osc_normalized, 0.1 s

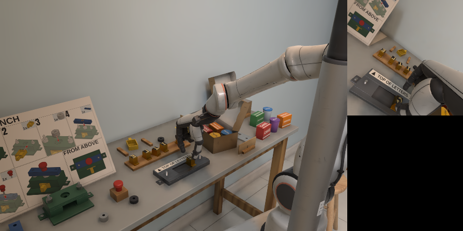R 497 78 65, 0 1 -100, 98 21 1, 24, tips 22 35 177, 21 99 178, 9 63 96, -14 59 87, -31 57 78. Base. Camera -329 593 649, 80 -44 -41, -48 -88 0

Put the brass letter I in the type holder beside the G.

[0.111, 0.034, 0.015, 0.000, 0.000, 0.000, 0.66, 0.000, 0.000, 0.000, 0.000, 0.000, 0.000, 0.000, 0.000, 0.007, 0.000, 0.003, 0.008, -0.001, -0.001, 0.007, 0.000, 0.000, 0.000]
